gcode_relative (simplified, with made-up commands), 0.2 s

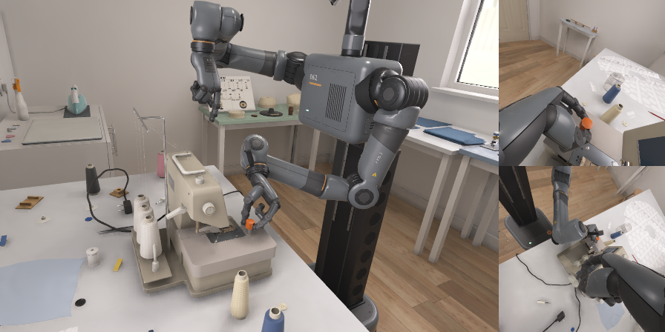R 521 -89 1122, 22 -52 -83, -16 82 -55, 0, tips 35 77 95, 30 110 121, 6 40 65, -13 38 60. L 485 185 873, 72 33 -61, 57 -78 25, 6, tips 16 -30 123, 25 -61 124, 6 -45 64, -14 -43 56. Base. Camera 849 767 1312, -47 -79 -38, -87 49 6

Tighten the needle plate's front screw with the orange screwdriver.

T2 G91 G1 X0.0 Y0.0 Z0.0 A0.0 B0.0 C0.0 S0.0
